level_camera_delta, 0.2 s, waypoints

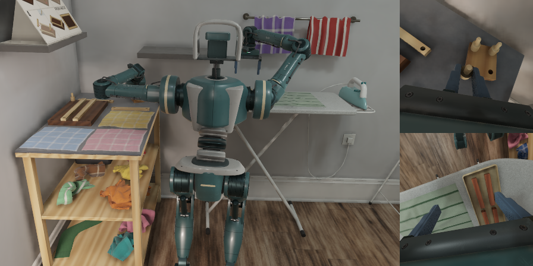R 268 409 1858, 0 100 0, -99 0 10, 110. L -385 571 2011, -27 71 65, 93 1 38, 22. Base. Camera 660, 1 39 92, 100 -3 0

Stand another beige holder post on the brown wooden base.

L485492467500501500489 B501501500
